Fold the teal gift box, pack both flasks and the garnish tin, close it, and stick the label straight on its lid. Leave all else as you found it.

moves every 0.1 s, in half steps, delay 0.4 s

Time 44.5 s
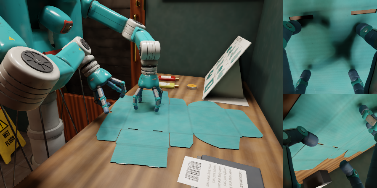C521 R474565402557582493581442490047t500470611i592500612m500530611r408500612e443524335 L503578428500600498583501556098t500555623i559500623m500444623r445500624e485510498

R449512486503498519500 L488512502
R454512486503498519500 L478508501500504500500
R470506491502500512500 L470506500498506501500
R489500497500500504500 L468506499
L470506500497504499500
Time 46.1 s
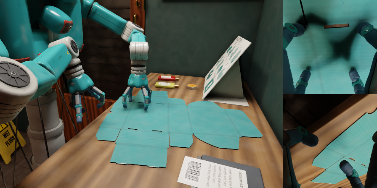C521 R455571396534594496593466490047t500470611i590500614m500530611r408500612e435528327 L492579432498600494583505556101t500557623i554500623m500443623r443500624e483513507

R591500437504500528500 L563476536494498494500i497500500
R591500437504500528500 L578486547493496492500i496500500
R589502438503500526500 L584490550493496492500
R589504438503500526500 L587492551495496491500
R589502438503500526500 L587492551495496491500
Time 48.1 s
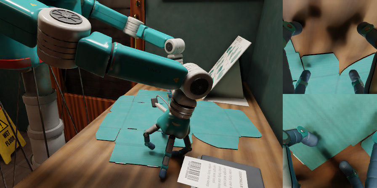C521 R512581355473596503596527489046t500470611i590500614m500529610r408500612e458507343 L538578460514598483578500562100t500557623i557500623m500443623r443500624e483507521

R456500499501506502500 L482498496500504500500
R458502498501508502500 L482498496500504500500
R456502499m500501503 L484498495499506498500
R457500501499506503500 L484496495499506498500
R472482499 L491478496e504486507
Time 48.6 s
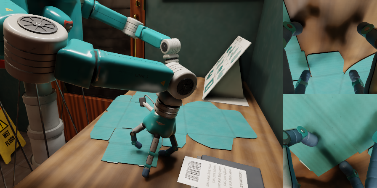C521 R503581356473596504595527486046t500470611i590500614m500530610r408500612e452510332 L534578459513598482581500559100t500557623i557500623m500443623r443500624e482507523

R489462497m500501502 L498458496
R502454499m500500499 L504452498
R500464500 L503464501
R498480501 L502478499
Rm500499499r498500498
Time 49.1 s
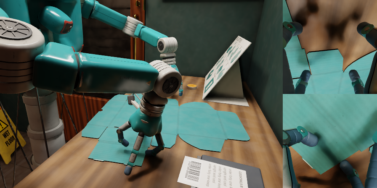C521 R495579356473596505594528481048t500470611i590500614m500531613r408500612e446511323 L531575458513597482583499556100t500557623i557500623m500443623r443500624e482507525

hold
Rr496500496 L498498501
hold
hold
R498496501
hold
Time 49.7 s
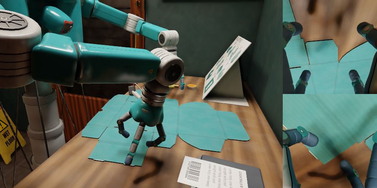C521 R495573355472596505594528481047t500470611i590500614m500530611r408500612e446508321 L531569457513597481583500556100t500557623i557500623m500443623r443500624e483503526

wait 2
R508498507506472490500 L477498462506500506500
R522498515512442480500 L457500425513500511500
R526498518515432478500 L449498407517500511500
R526500518515430478500 L450498409517498511500
R527498520515430478500 L451500413515498510500
R527498520515430478500 L453508418515500510500
R526500518515432478500e502494499 L470530446510500506500
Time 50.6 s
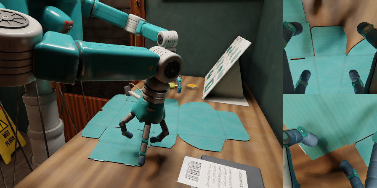C521 R500573358481598504597518516047t500470611i590500614m500530611r408500612e447508321 L524570445507599489583500556100t500557623i557500623m500443623r443500624e487504514

R526500518515432478500 L487550475504500503500
R526498518514430476500 L495546496
R524500519514430476500 L496530500
R525504516514434479500 L497520499
R522510515513442482500 L498518501
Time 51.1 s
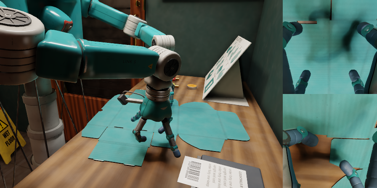C521 R507574363497599512568494573047t500470611i590500614m500530611r408500612e448507322 L515576428500600500583500556101t500557623i557500623m500443623r443500624e486507494

R516524512508464489500 L499518503
R506536506503486496500 L497518504i498500501r498500500
R502534504
R501524502
R501512506 Li497500502r497500500
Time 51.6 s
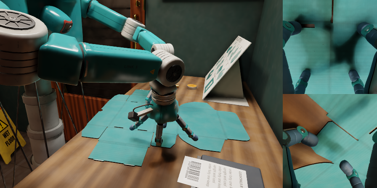C521 R513576367504597523521477595047t500470611i590500614m500530611r408500612e448508323 L515580428500600499583500556101t500557623i558500622m500443623r444500623e485509492

R501506511t500499501
R503506514t500499501
R501506515 Lr496500500
Rt500500502 Li496500502
hold
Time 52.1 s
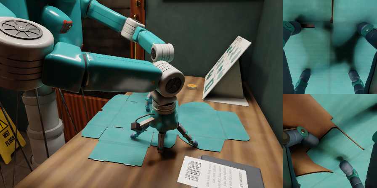C521 R514582368504597523518477596046t500471610i590500614m500530611r408500612e448512327 L515580428500600500583500556101t500557623i558500622m500443623r444500623e485509492

R501506511504498500500r498500498
Rt500502503 Lm500501501r496500500
Rt500503503 Li496500502
R500506509504500500500t500504503r498500498 Lr495500500
R499500507517500498500
R499494503529498495500t500504502 Li495500501
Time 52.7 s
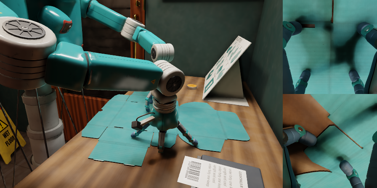C521 R514581369504597522518477596049t500468610i590500614m500530611r408500612e449512328 L515580428500600500583500556101t500557623i558500623m500443623r444500623e485509492

R499490503536498494500t500505501 Lm500501500
R499488503536500494500
R499488503536500494500t500505500
R499488503536500494500
R501488502537500493500t500506499
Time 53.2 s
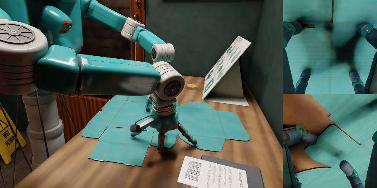C521 R514580369506594534517465592048t500468613i590500614m500530611r410500614e447513325 L515580428500600500583500556101t500557623i558500623m500443624r443500623e485509492

R501486502537500493500t500506498
R500486504535500493500 Lm500501500
R501484506535500493500 Li494500502
R501482506533500494500
R500482509528500496500
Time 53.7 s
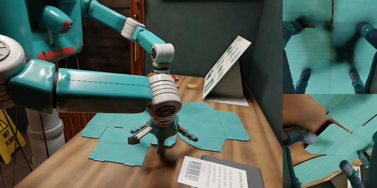C521 R514576368511579560515439578048t500469614i590500614m500530611r410500614e440518321 L515580428500600500583500556101t500557623i558500623m500443623r443500623e485509492

R502482512517498498500e501502502
R501482515t500501501e504496498 Li493500501
hold
Rt500498502
Rt500497502
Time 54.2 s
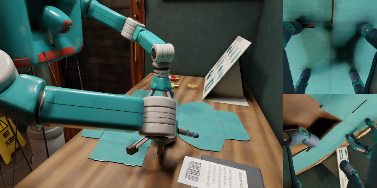C521 R514572367515560578511420559044t500472611i590500614m500530611r410500614e436523321 L515580428500600500583500556101t500557623i558500623m500443623r443500623e485509492

hold
Rt500497502
Li492500502
Rt500498502
R500498509
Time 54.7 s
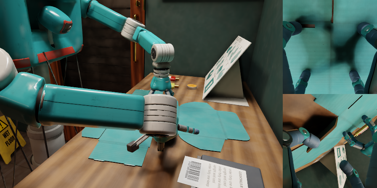C521 R514570368515559579511420558045t500472611i590500614m500530611r410500614e436522320 L515580428500600500583500556101t500557623i558500623m500443623r443500623e485509492

hold
R501496511
R503488514
R504478520 Li491500502
R506472528t500500502
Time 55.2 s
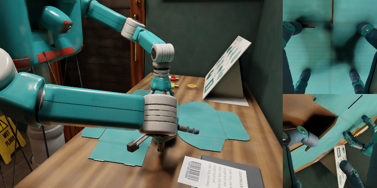C521 R514570368515559579511420558047t500470611i590500614m500530611r410500614e436522320 L515580428500600500583500556101t500557623i558500623m500443623r443500623e485509492

R506474533
R507480535498500501500
R508486539492500502500
R508492544481500503500t500496503
R510500547473498505500t500498503i506500494r494500495
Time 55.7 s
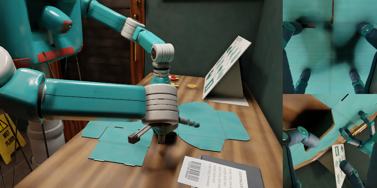C521 R515565372515559579510420558045t500472610i590500614m500530611r410500614e437521320 L515580428500600500583500556101t500557623i558500623m500443623r442500623e485509492

R508506548468498508500t500496504i504500497m500498500r496500497
R509504545465500507500t500501500i506500495m500496500r494500495
R507510542463500507500t500503498m500497499
R506516540464500506500t500506497i502500498m500495498r499500499 Lr497500500
R507522537467500506500i499500501r501500501
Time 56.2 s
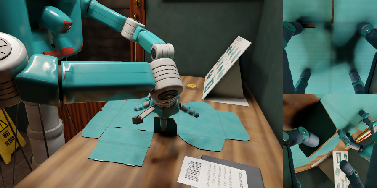C521 R517564381512572569513430571045t500471612i591500613m500530611r409500613e441517321 L515580428500600500583500556101t500557623i557500623m500443623r442500623e485509492

R507524535467500506500t500505498m500496498r502500502
R507528530471500505500t500503499i497500502m500497499r502500502 Li491500501
R505532527477500503500i498500501
R504536520486500503500t500502500i499500501m500497500 Lr498500500
R504536516492500502500t500502500i497500502m500497499r501500501
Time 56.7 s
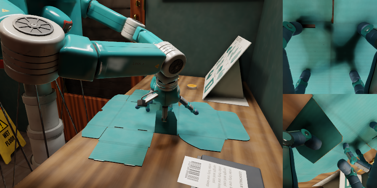C521 R518569391507591542516457589035t500476610i594500610m500525610r405500610e452510331 L515580428500600500583500556101t500557623i557500623m500443623r442500623e485509492

R503534510t500503500i496500503m500496499r502500501
R502528508t500504500i496500503m500495499r502500502 Lm500502501
R500516504t500504499i496500503m500495498
R502504504t500503500i495500503m500496499r505500503 Li491500502
R501490502t500503500i495500503m500496499r505500504e503490494 Lr499500500
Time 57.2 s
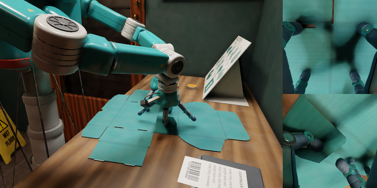C521 R519578397505596527517473595028t500480609i591500613m500521609r407500612e457510345 L515580428500600500583500556101t500557623i557500623m500443623r442500623e485509492

R500472500t500493504i509500493m500507504r494500495
R499458489t500490504
R497456479500500500500t500489504r494500495 Li490500502
R495460471498500501500t500489502i505500496m500507502r496500497 Lm500501500
R496466468496500502500t500495501m500504501
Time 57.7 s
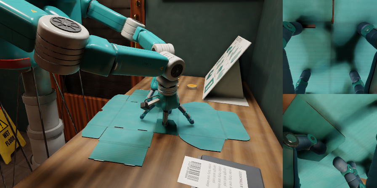C521 R519579398505596527517473595017t500484608i584500617m500515607r412500616e457510347 L515580428499600500583500556101t500557623i557500623m500443623r442500623e485509492

R496476463496500500500t500497499m500506500
R492482461496500500500m500505500
R482472455 Lr500500501
R473458451r498500498
R457462446
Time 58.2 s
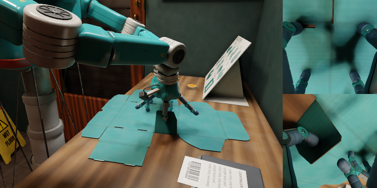C521 R518569391505597525517475595042t500470613i596500608m500525611r405500609e457505339 L515580428499600500583500556101t500557623i557500623m500443623r442500623e485509492

R443476442
R433494436
R429506432e437494422
R430518429e433494427
R430530426
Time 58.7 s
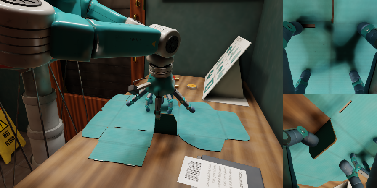C521 R510561378505597523517476596046t500470611i596500608m500530611r405500610e452502324 L515580428500600500583500556101t500557623i557500623m500443623r442500623e485509492

R431542424
R437542425 Lr501500500
R456528449
R480512476
R496504493
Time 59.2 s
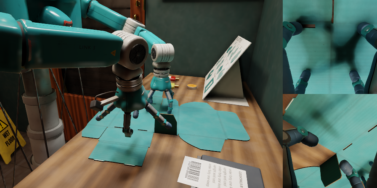C521 R491565359505597523517476596046t500470611i596500608m500530611r405500610e434501304 L515580428500600500583500556101t500557623i557500623m500443623r442500623e485509492

Li489500501r501500501
hold
R501498502
R503502501 L498516501
R507528501 L494498501
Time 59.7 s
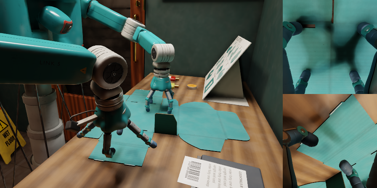C521 R482571349504597523517476596046t500470611i596500608m500530611r405500610e423501297 L515580428500600501583500556101t500557623i557500623m500443623r442500623e485509492

R509552500 L486480499t500499500i493500501
R505546502 L462478493t500494501i492500501m500509501r510500501
R500524500 L442486490499498498500t500487500i488500499m500518500r518500500e500498513
R498514501 L453504494t500499500i505500499m500501500r501500499
R499512503 L478516498i508500499m500495499
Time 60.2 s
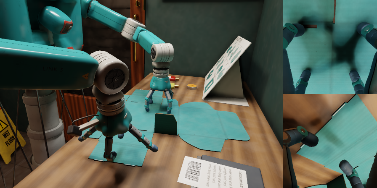C521 R484575349504597524518476596046t500470611i596500608m500530611r405500610e424503298 L514580428499600500583500556100t500557623i551500624m500443623r443500623e485509492

R501508506 L493526499
R501502511 L498524501
R501502515 L498520501i504500500r498500500
R501502515t500499501 L496520502500500500500i504500501m500497500
hold
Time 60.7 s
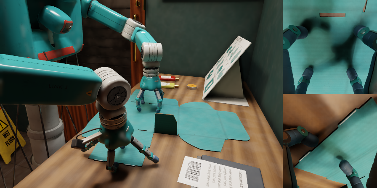C521 R484581350504597523517476596046t500471611i596500608m500530611r405500610e425507300 L505580426500600500582500557093t500554623i552500623m500448623r447500623e485510495

Li505500502m500496501r498500501
R501502506
Rt500501501 L497520504i506500502
Li506500501m500496500r497500500
R500502509t500502501 Li507500501
R501502511504500500500 Li507500500r496500500
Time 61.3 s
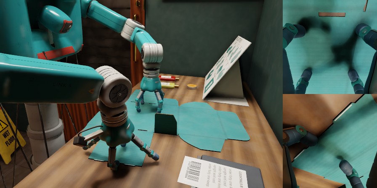C521 R485581352504597523517477596047t500469611i596500608m500530611r405500610e426507301 L505580426500600500582500557094t500555623i552500622m500447623r447500623e485510494

R500498509517500498500 Lr495500500
R499494507529500495500t500503501 Li507500500m500500499
R500490504534500495500t500505501 Li508500500r494500500
R499488503536498494500 Lm500501500
R499486503536500494500t500506500 Lm500501500r493500500
R499486503536500494500t500507499 Li509500500
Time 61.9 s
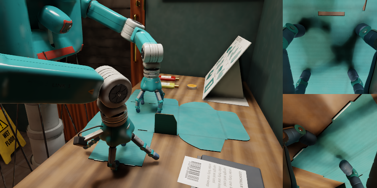C521 R485581352505596526518473595049t500467611i596500608m500530611r405500610e425508301 L505580426500600500582500557098t500555623i553500623m500443623r447500623e485510494

R499486503537500493500 Lm500501500r492500500
R499486503536500492500t500508498 Li509500500
R500484504535500493500 Lr491500500
R501482506536500494500 Li510500500
R502480508533500494500t500506499 Lr491500500
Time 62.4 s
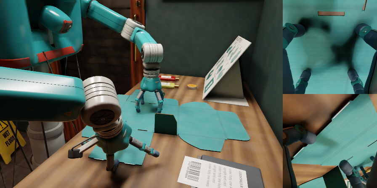C521 R484577351510583555515444581049t500467613i596500608m500530611r405500610e414511297 L505580426500600500582500557097t500555623i553500623m500444623r447500623e485510494

R504480512527500495500e492516507
R503478514517498498500 Li510500500
R505478518506498499500t500502501
R504478520494500501500t500500502
R504478525483500502500t500498503 Li510500500
